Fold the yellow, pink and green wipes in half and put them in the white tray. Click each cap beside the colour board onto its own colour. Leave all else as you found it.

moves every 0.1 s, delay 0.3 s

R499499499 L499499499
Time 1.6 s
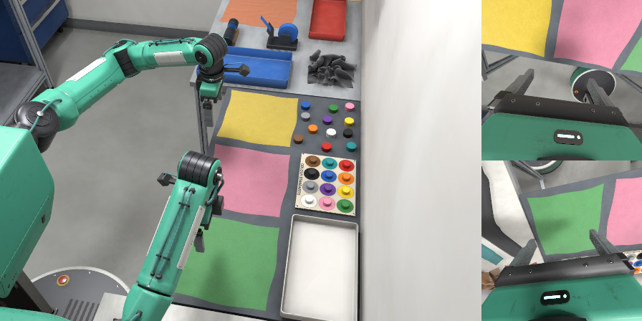C549 R483735400500600500518500598110e447718322 L486731501500600500483500402110e413715545

hold
R499500499e500498500 Le500497500
Re499496499 Le497492501
Re499495499 L498499499e495489501
Re498494499 L498500499e495486502
Re498493499 Le495484502
Re498491499 Le495481502
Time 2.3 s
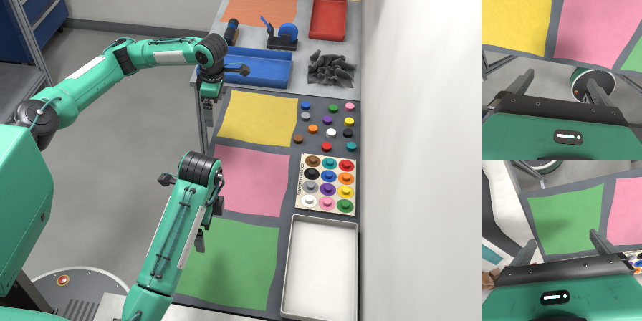C549 R483735399500600500518500598110e447717322 L486731501500600500483500402110e413713545

Re498491499 Le495481502
Re497492499 Le496482501
Re497491499 Le496483501
Re498492499 L499498499e497484501
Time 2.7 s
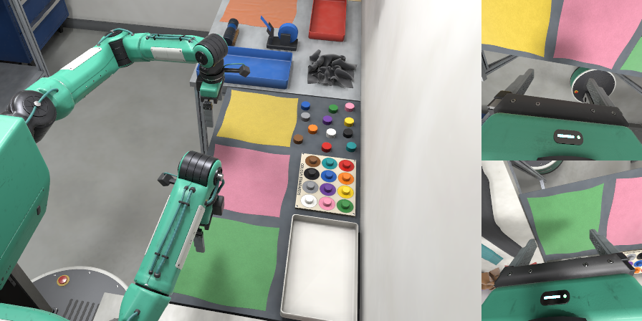C549 R483735400500600500518500598110e446714321 L486732501500600500483500402110e410706546

R498499499e498493500 Le498488501
Re499495500
hold
hold
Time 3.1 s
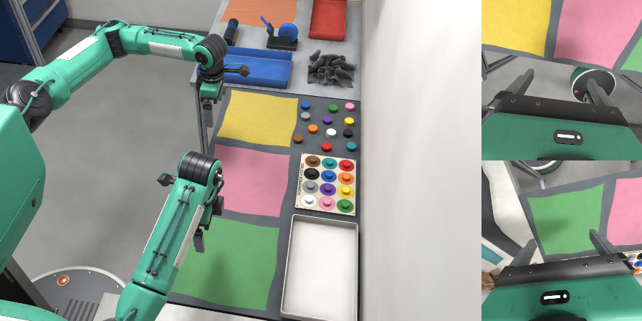C549 R483735399500600500518501598110e445710319 L486732501500600500483500402110e407697547

hold
hold
hold
B501503500
B503511500
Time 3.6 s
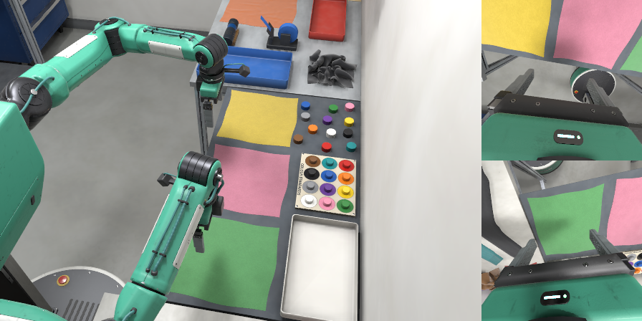C549 R483735399500600500518500598110e445709319 L486732501500600500483500402110e407696547

B507521500
B510530499
B513539499
R500499500 B515547499
B517555500
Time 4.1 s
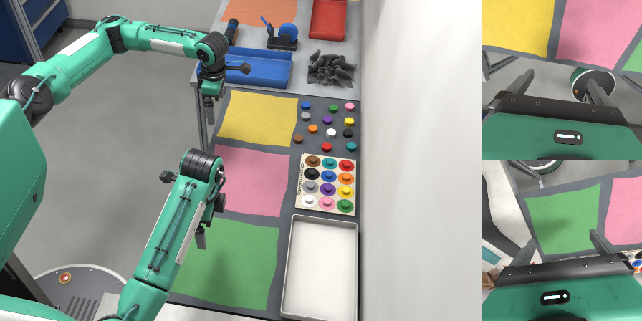C549 R486734405500600500518500598110e449709327 L488731506500600500483500402110e411696554

B518559499
B520564499
B521566499
B521567499
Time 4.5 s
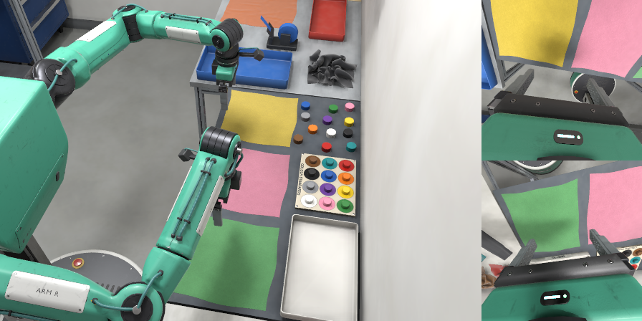C549 R495735421500600500518500598110e456709341 L497732522500600500482500402110e419696569

B521566499
L498498499 B520563499
B519559500
B517554500
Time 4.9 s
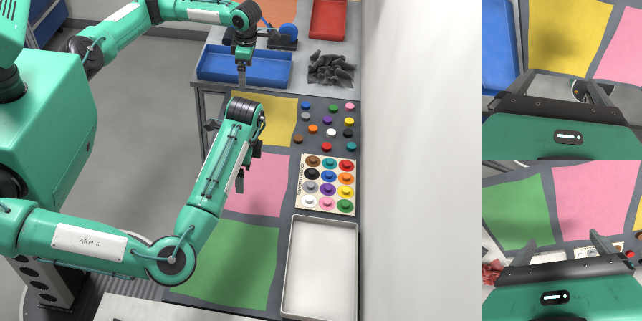C549 R510735449500600500518501598110e473709372 L513732551500600500482500402110e437696600

B515548499
B513541499
B510531500
B507521500
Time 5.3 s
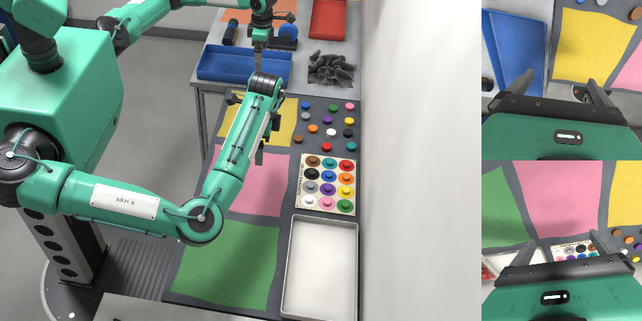C549 R521735469500600499518501598110e482709388 L524732571500600500482500402110e446696617

B503511500
hold
hold
hold
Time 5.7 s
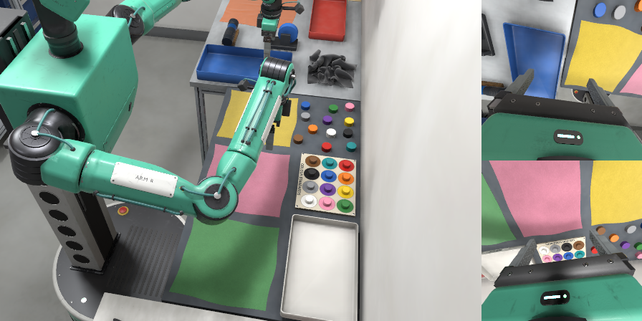C549 R528735482500600499519501598110e489709401 L531732584500600500482500402110e454696630

hold
hold
hold
hold
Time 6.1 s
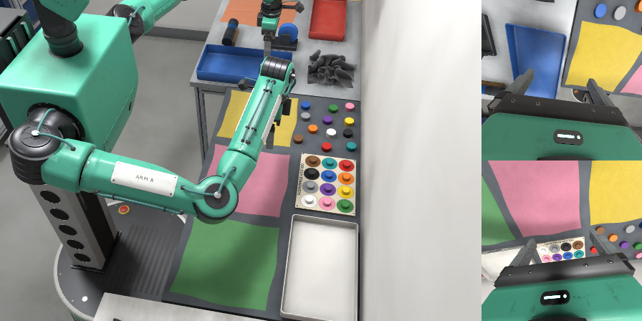C549 R528734481500600500519500598110e489709402 L531731583500600500482500402110e453696630

hold
hold
hold
R498502502500496500496e501497501 L498502498500504500496
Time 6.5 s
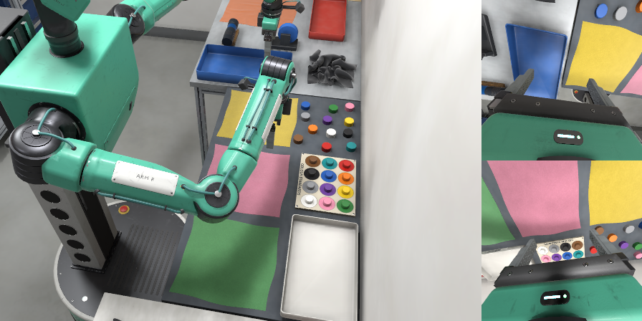C549 R528735482500600500518500598110e489709402 L531731584500600500482500402110e453696630

R496505505500492500491e502493501 L498505496500508500491
R496507507500490500500e503489502 L498508495500510500500
R496507508500489500496e503485500 L498509495500511500496
R495509508500487500500e503485501 L497509495500513500500
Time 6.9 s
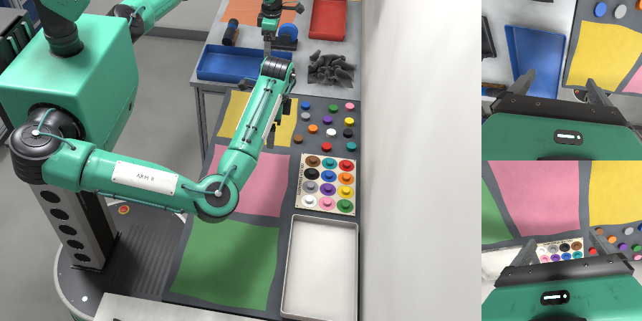C549 R527736483500600499513501599101e489708402 L531733583500600500476500403101e453697630

R495509509501486500496e503487502 L497510494500514500496
R494510510501485500500e502494505 L497511493500515499500
R494511511500484500496e501500509 L498513493500516500496
R494512512500483500500 L498513494500517500500
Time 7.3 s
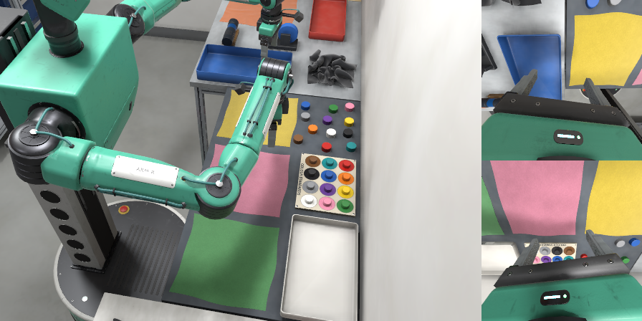C549 R526740487500600499495501600093e490702402 L530737581500600500459500409093e453697630

R494513512500482500495 L498513493500517500495
R494513512501482500500 L497513493500518500500
R493513512501482499496 L497514492500518500496
R494513512500481499500 L497515492500518499500
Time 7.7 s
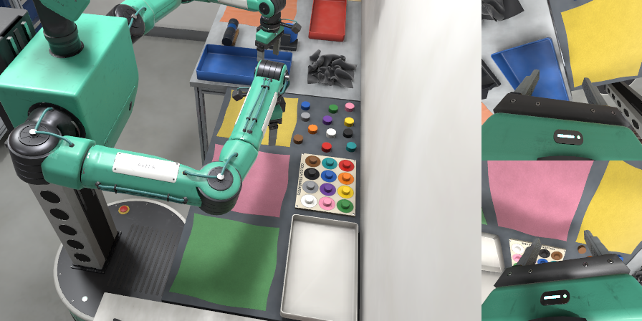C549 R524745492500600499471501596084e491702405 L530743579500600500438500421084e453699630

R493514513500481500496 L497515492500519499496
R493514514500481500500 L497514493500519500500
R494514513500481500495 L497514492500519500495
R494513513500481500500 L498514492500519500500
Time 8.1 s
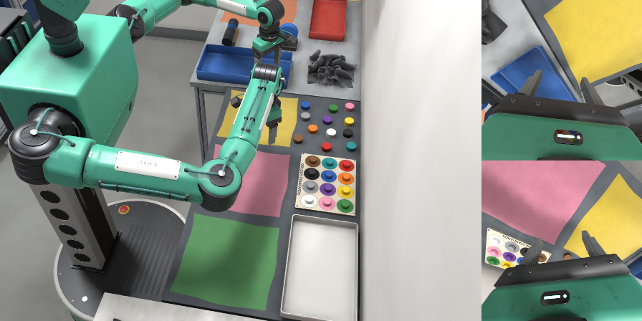C549 R522751498500600500446500584076e491705410 L529750576500600500419500441076e454701629

R494513512500482500496 L498514493500518500496
R493513513501482500500 L497514493500518500500
R494513512501483499496e499503511 L497514493500517500496
R494512511500483499500e499502511 L498514493500517499500
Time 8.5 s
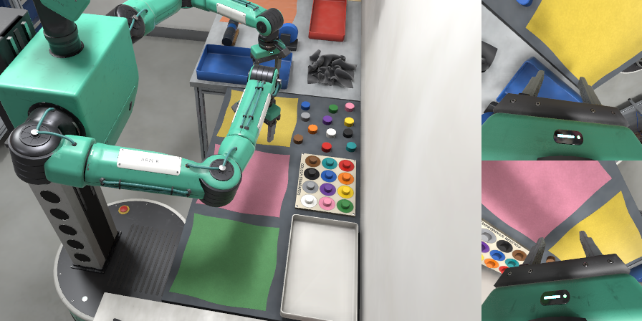C549 R520757503500600499427500568067e490706413 L529756573500600500407500462067e454703629

R495511511500483500496e499501513 L498512493500516499496
R494511511500484500500 L497511493500515500500
R495510510500486500495 L498511494500515500495
R495509509500487500500 L498511494500514500500
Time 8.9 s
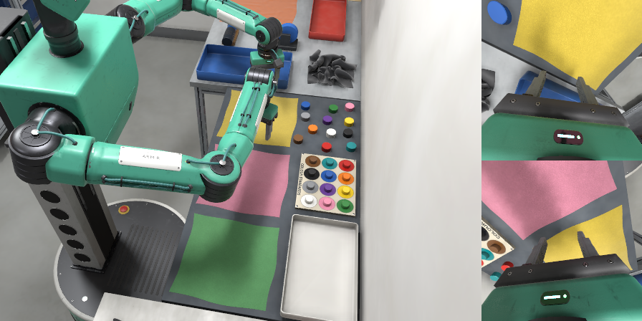C549 R518763509500600500411500545059e490708419 L528763570500600500401500489059e455706627

R496508509501488500496 L498509495500512500496
R496507507501489499500 L498507496500510500500
R496506506500491499500 L498506496500509500500
R497503503500494500500
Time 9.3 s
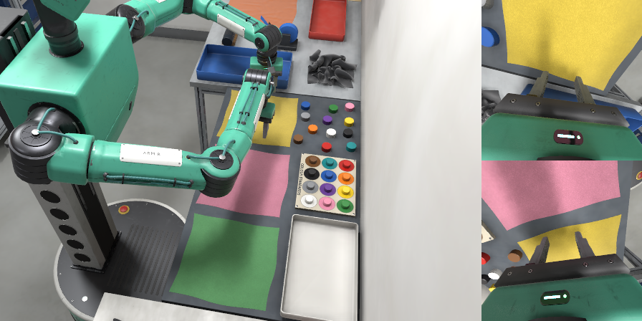C549 R516768513500600500404500526050e489709423 L528768568500600500400500510050e456708626

R498501501
L499499499
hold
hold
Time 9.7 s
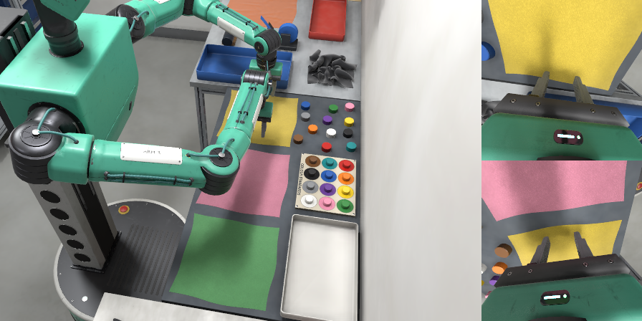C549 R516770515500600500402500517050e489710425 L527770567500600500402500518050e456709626

hold
R498498499 L498498499
hold
R498498498
L499498499
hold
R499499500
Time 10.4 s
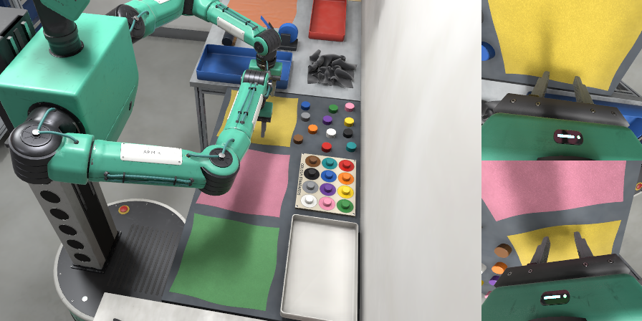C549 R515769515500600500402500518050e489710425 L527770567500600500402500517050e456709626

L499499500
R499501500 L499501500
R499503499 L499503500
R499505499 L499504499
R499505499 L499505499
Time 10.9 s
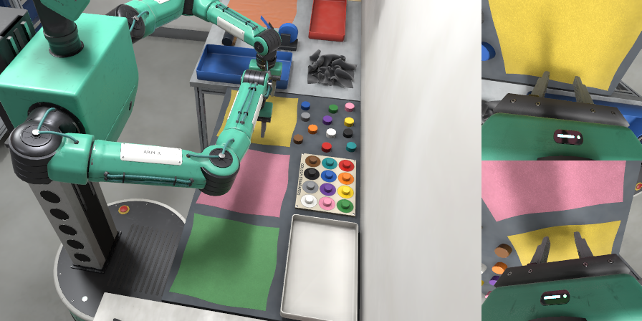C549 R515769515500600500402500518050e489710425 L527769567500600500402500517050e456709626

R499506500 L499507499
R499506500 L499507500
R499506500 L499506500
R499505499 L499504500
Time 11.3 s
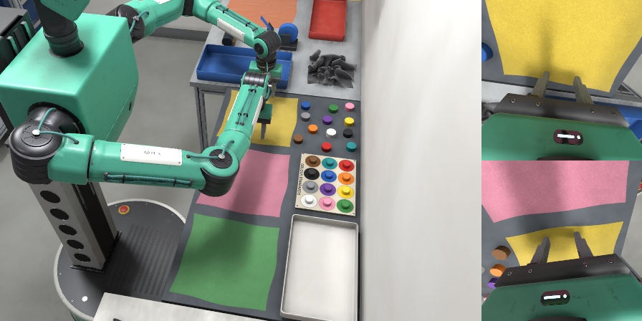C549 R515771515500600500402500518050e489711425 L527771567500600500402500517050e456709626

R499504499 L499503499
R499502499 L499501499
L499501499
L499501499500501500500
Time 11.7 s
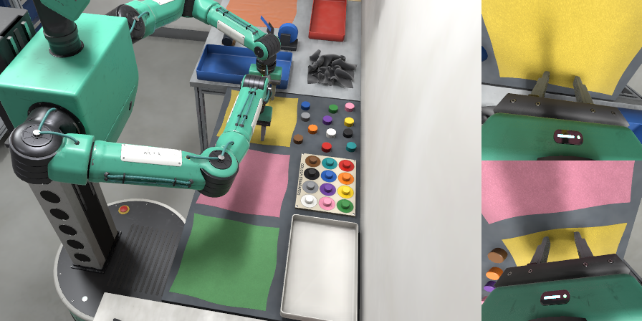C549 R515774515500600500402500517050e488713425 L527775567500600500402500517050e456710626

hold
hold
R499502499500500500494 L499501499499500500495
hold
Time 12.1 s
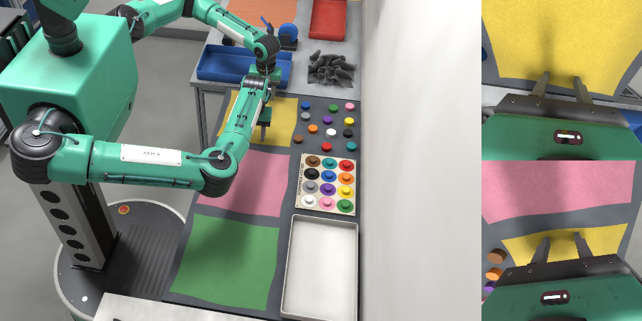C549 R515774515500600500402500517050e488713425 L527775567500600501402500518050e456710626

L499501499500500500494
hold
hold
R499502499500500500495 L499501499500500500495
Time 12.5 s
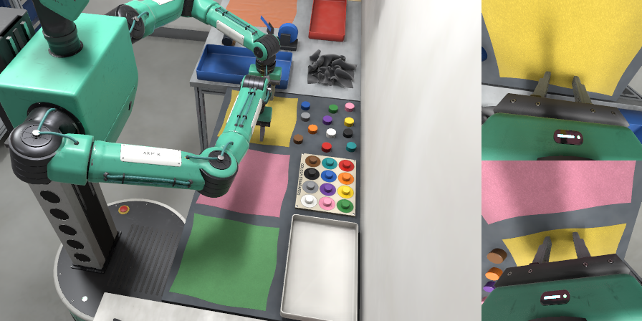C549 R515774515500600500402500517044e488713425 L527775567500600500402500518045e456710626

hold
R499502499500501500494 L499501499500500500495
hold
R499502499500500500500
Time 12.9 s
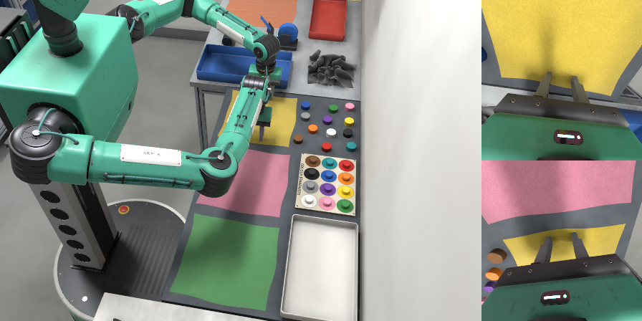C549 R515774515500600500402500517040e488713425 L527775567500600500402500518040e456710626

R499502499500500500495 L499501499499501500494
hold
L499501499500500500500
hold
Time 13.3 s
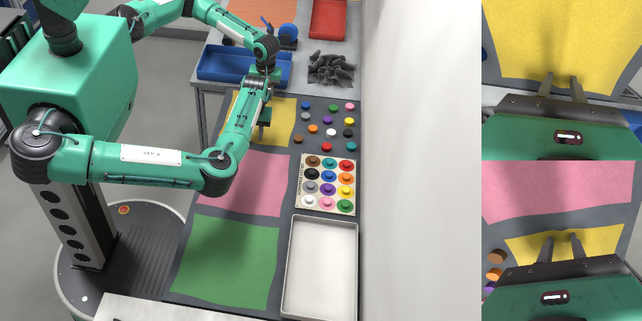C549 R515774515500600500402500518034e488713425 L527775567500600500402500517035e456710626

R499502499500500500495 L499501499500500500495
hold
hold
hold
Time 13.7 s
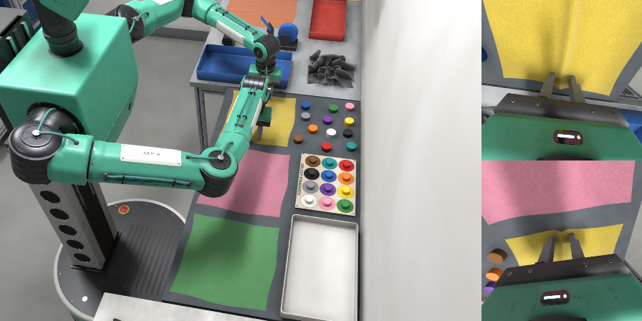C549 R515774515500600500402500518030e488713425 L527775567500600500402500518030e456710626

R499502499500500500494 L499501499500500500495
hold
hold
hold
R499502499500500500495 L499501499500500500494
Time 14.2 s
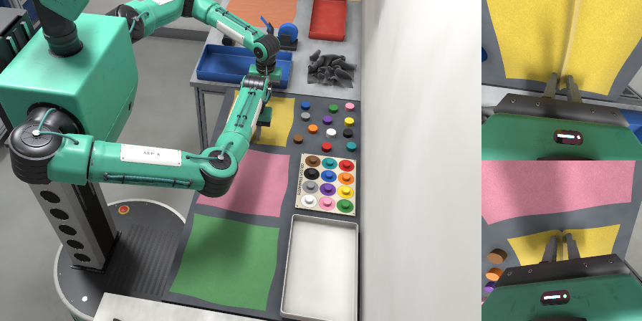C549 R515774515500600500402500518020e488713425 L527775567500600500402500518020e456710626

hold
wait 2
R499502499500500500495 L499501500500500500495
hold
R499502499500500500497
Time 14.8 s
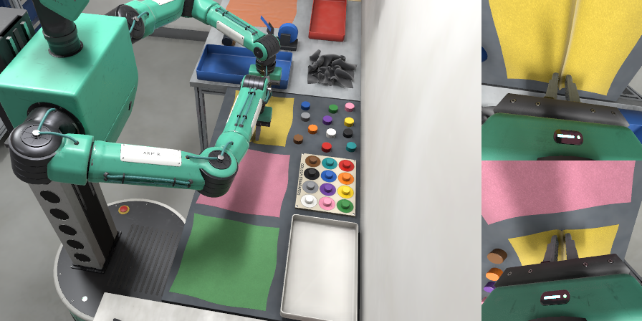C549 R515774515500600500402500518015e488713426 L527775567500600500402500518015e456710626

hold
R499502499500500500497 L499501500500500500497
hold
R500502499500500500505
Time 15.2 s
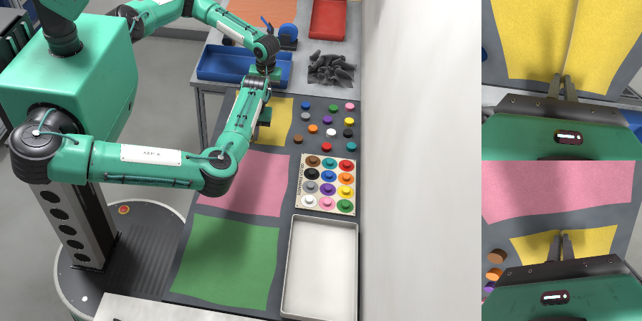C549 R515774515500600500402500518006e488713426 L527775567500600500402500518010e456710626

hold
R500501499500500500495 L499501499500500501495
hold
hold
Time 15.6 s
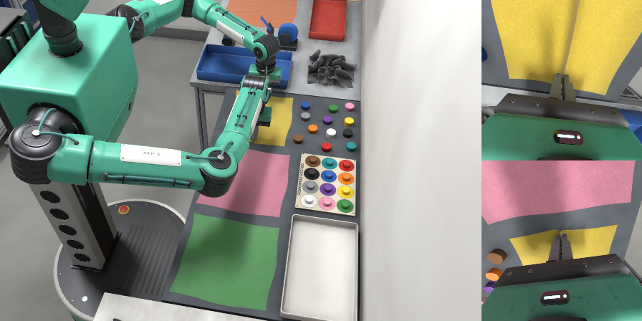C549 R515774515500600500402500518002e488713426 L527775567501600500402500518004e456710626

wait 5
R499498499 L499498500
R499495499 L499494500
R499489499 L499488499
R499485499 L498484499
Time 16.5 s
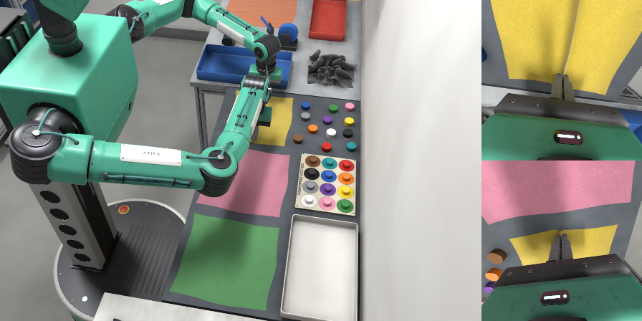C549 R515774515500600500402500518002e488713426 L527775567500600500402500518002e456710626

R499481499 L498481499
R499479500e503488500 L499480500
R499478500e503487500 L499478500
R499476499e503487500 L499476500
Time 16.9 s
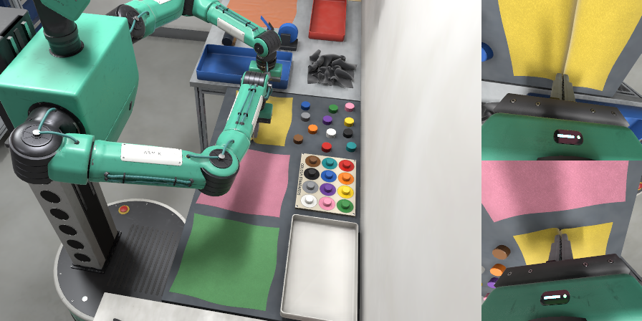C549 R515770515500600500402500518002e489711425 L527770567500600500402500518002e456709626

R499474499 L499474499
R499474499 L499474499
R499474499 L499474500
R498474500 L499473500
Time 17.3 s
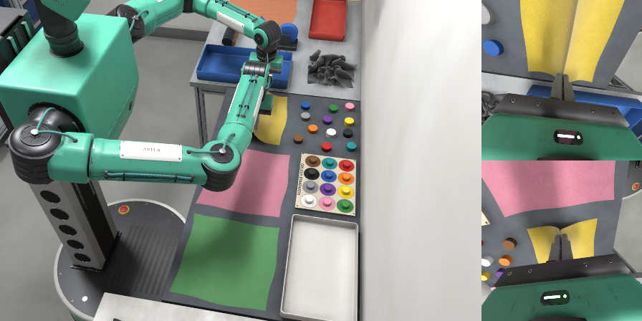C549 R515761515500600500402500518002e490706425 L527761567500600500402500518002e456707627

R498474499 L499474500
R499475499 L499475499
R500477499 L499477499
R499479499 L499479499
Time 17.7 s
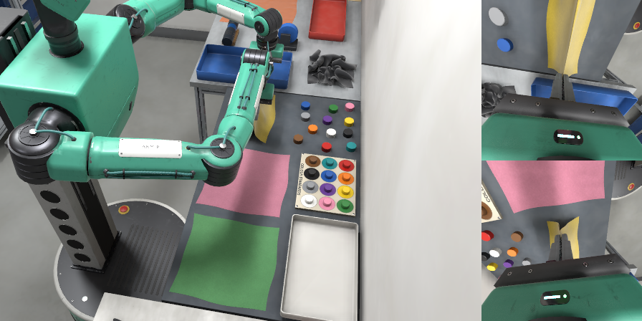C549 R515749515500600500402500518002e491700425 L527749567500600500402500517002e457704627

R499481499 L499481500
R499483499 L499483500
R499487499 L498487499
R498490499 L499490499
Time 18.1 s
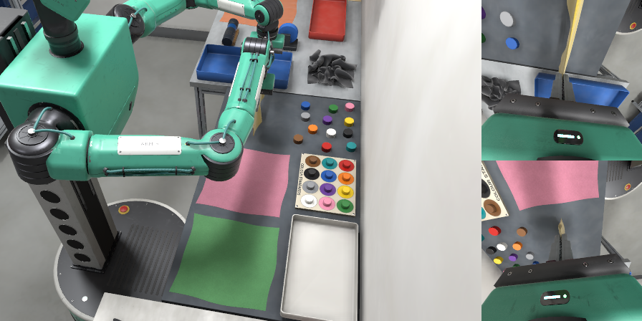C549 R515741515500600500402500518002e492696425 L527741567500600500402500517002e458703627

hold
R499498499
hold
hold
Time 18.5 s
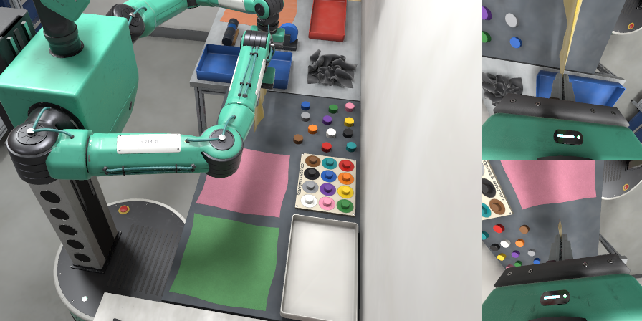C549 R515736515500600500402500518002e492694425 L527736567500600500402500517002e459702627

hold
hold
hold
hold
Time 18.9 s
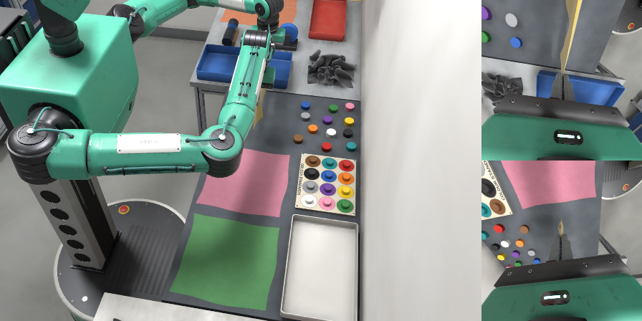C549 R515736515500600500402500518002e492694425 L527736567499600500402499517002e459702627

hold
hold
hold
hold
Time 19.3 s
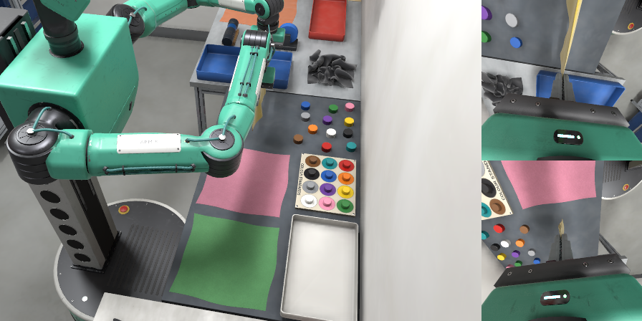C549 R515736515500600500402500518002e492694425 L527736567499600500402499517002e459702627

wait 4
R500499495e500497495 L500498495500501499500
R502499490500500499500 L502498490
R504498485 L504498485500500498500
R504498482500500498500 L505499482
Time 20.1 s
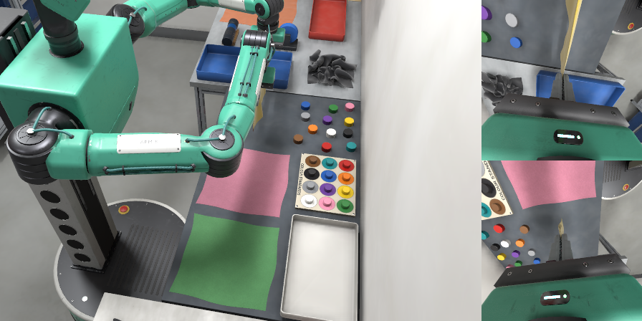C549 R515736515500600500402500518002e492694425 L527736567499600500402499517002e459702627

R506498479 L505498479500500498500
R507499476500500498500 L506498477500500498500
R508499473500500498500 L508498473500500498500e521508486
R508499470499500498500 L509498470500500498500e523503485
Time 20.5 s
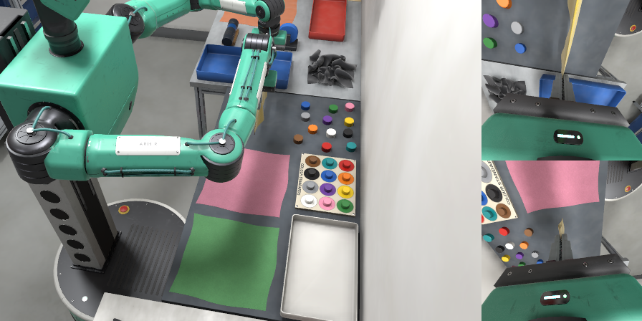C549 R517736509502600500402502518002e493693418 L529736561501600499402501518002e465706623

R509498467499500498500 L510498468500500497500e524500484
R510498466499500497500 L510498466500500497500e524497484
R511499464499500497500 L510498464499500497500e525501480
R512499462499500497500 L511498462499500496500e526505476
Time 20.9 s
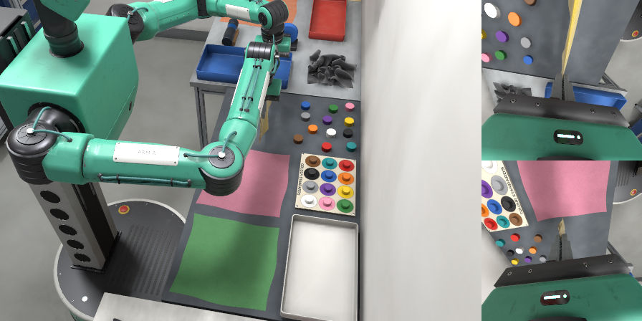C549 R521736497504600499402505518002e492693407 L533736550504600499402504518002e474707616

R512499460500500497500 L511499460499500496500e527501475
R512499459500500497500 L512498459500500496500e527498474
R513499458499500497500 L513498459500500496500e526501472
R513499457499500496500 L512499457499500496500
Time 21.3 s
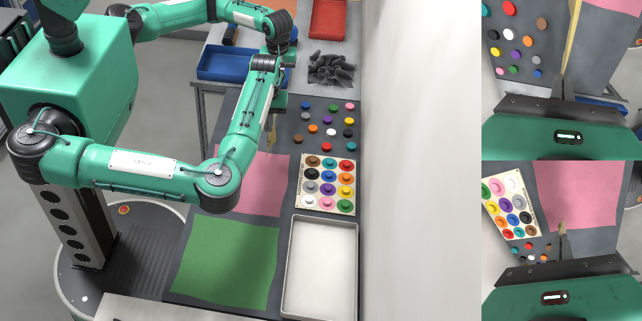C549 R526736484508600498402508518002e491692397 L537736536508600498402508518002e482708609

R513499456499500496500 L513499456499500496500
R513499455499500496500 L513499455499500496500
R514500455499500496500e487498469 L513499455499500496500
R514500454499500496500e486496469 L513498455499500496500
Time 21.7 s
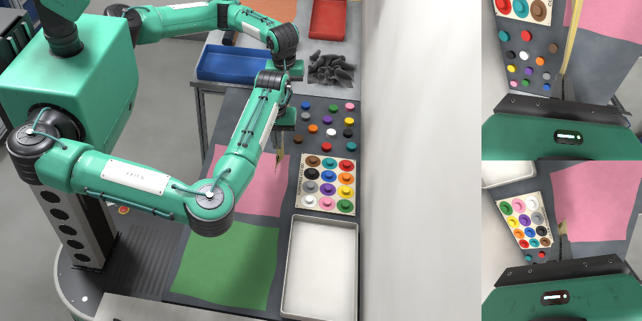C549 R532736467513599498402513518002e487692383 L543736519513599498402513518002e493708597

R514499454499500496500 L513499455500500496500
R514499454499501496500 L514499454499500495500
R514499454499501496500 L514499454499500495500
R514500455499500496500 L513499455499500496500
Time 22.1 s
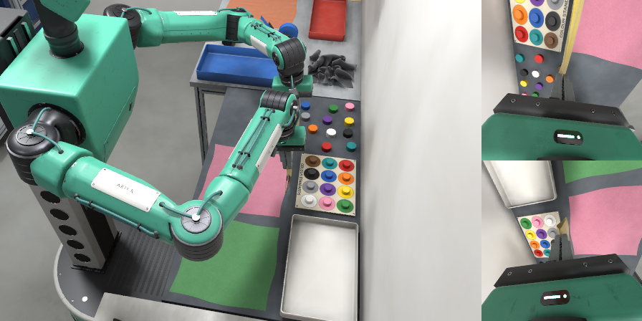C549 R538736448518598497403519517002e481691369 L549736500518598497403518517002e503710582

R513500456499500496500 L513499456499500496500
R513500457500500496500 L512500457499500495500
R513500458500500496500 L512500458499500495500
R512500458499500496500e485498482 L512500459499500496500
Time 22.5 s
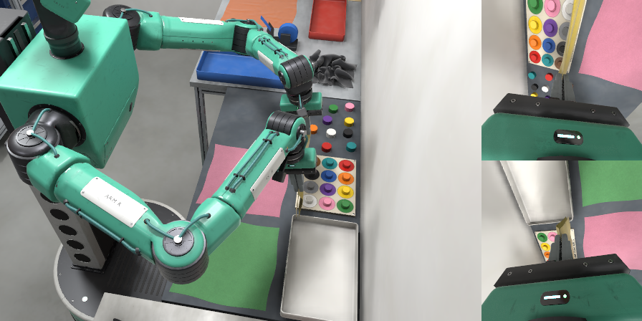C549 R544736429523597495404524517002e474691357 L555736481523597496404523517002e509710565

R512500459499500496500 L512500460499501496500
R512500461499500496500 L512500461499501496500
R511501463499500496500 L511500463499500496500
R511500465499500496500 L511500464499500496500
